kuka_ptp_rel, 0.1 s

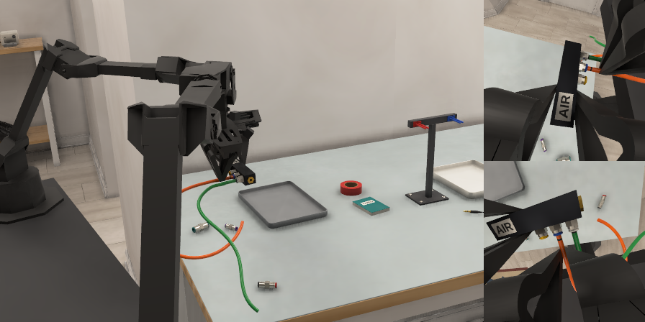R joints 53 27 62 5 83 -119, 361 -47 1004, 2 16 -99, -15 -98 -16, 5. L joints 44 33 61 33 65 113, 417 -9 997, -7 -61 -79, -98 18 -5, 22. Camera -101 -1000 1423, 44 83 -35, 87 -49 -6

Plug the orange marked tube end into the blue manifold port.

R: PTP_REL {A1 -0.11, A2 0.00, A3 -0.02, A4 0.13, A5 0.07, A6 0.01}
R: GRIP(0.4)
L: PTP_REL {A1 0.02, A2 0.00, A3 -0.01, A4 -0.03, A5 -0.10, A6 0.00}
L: GRIP(17.4)
